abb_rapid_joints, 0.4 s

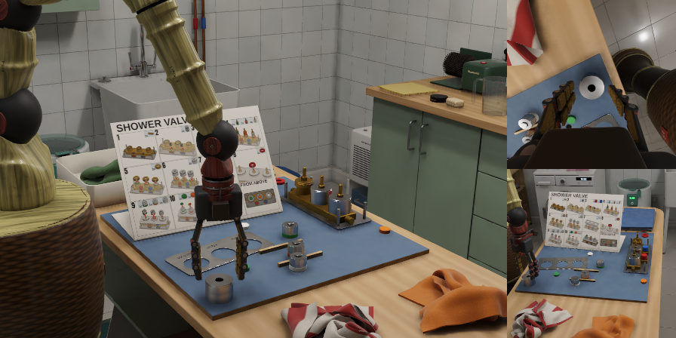R joints 38 7 43 105 0 25 69, 382 -269 77, 0 0 -100, -96 29 0, 73. Torso joints 329. Base. Camera -146 -1507 755, 42 85 -32, 90 -44 1
MoveAbsJ [37.6,7.1,43.2,104.7,0.2,24.6,68.8], vmax, fine, tool0;
g_MoveTo 73.1;
Set_torso [329.2];
Set_base [0.0,0.0,0.0];

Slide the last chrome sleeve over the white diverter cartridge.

MoveAbsJ [37.6,8.7,44.3,104.0,0.2,22.4,68.7], vmax, fine, tool0;
Set_base [-0.1,0.0,0.0];
